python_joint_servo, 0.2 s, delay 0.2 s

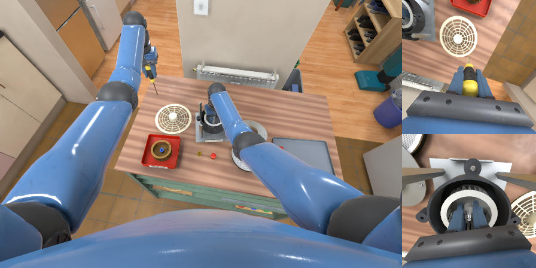R joints -14 39 43 0 -82 0, 628 -78 67, 0 0 -100, -25 97 0, 21. L joints 0 62 38 0 -100 -1, 736 214 291, 0 0 -100, 1 100 0, 27. Torso joints 845. Base. Head -1 61. Camera 93 -1 873, 49 -1 -87, -2 -100 0
right.servo_j([-0.245, 0.679, 0.753, -0.001, -1.429, -0.003])
right.gripper.move(0.021)
left.servo_j([-0.002, 1.088, 0.662, 0.001, -1.749, -0.012])
left.gripper.move(0.027)
torso.move(0.845)
base.move(0.000, 0.000, 0.000)
head.move(-0.019, 1.061)

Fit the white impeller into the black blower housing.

right.servo_j([-0.244, 0.667, 0.778, -0.001, -1.441, -0.004])
right.gripper.move(0.033)
left.servo_j([-0.003, 1.086, 0.668, 0.001, -1.753, -0.011])
left.gripper.move(0.000)
